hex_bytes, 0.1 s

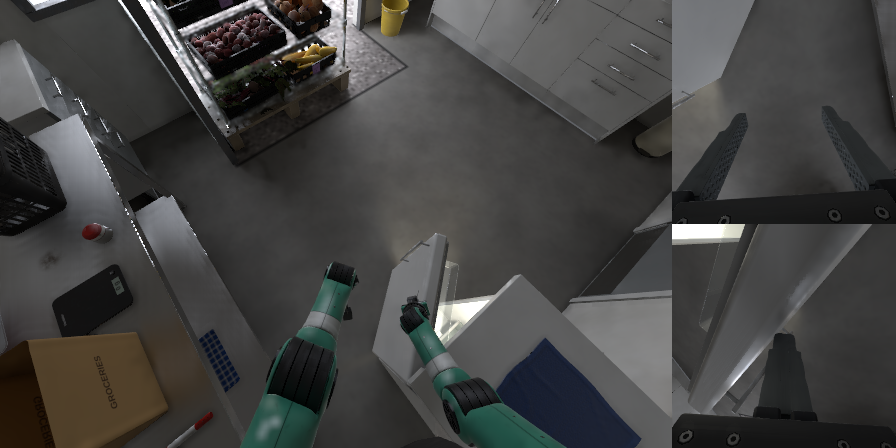R 293 926 53, 33 91 26, -91 38 -17, 0. L 10 803 86, 0 100 0, -95 0 -31, 80. Base. Head -18 69. Camera 1751, 0 93 36, 100 0 0

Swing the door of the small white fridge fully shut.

89272985784B88E87DFEF800800800800800800000800800800800800
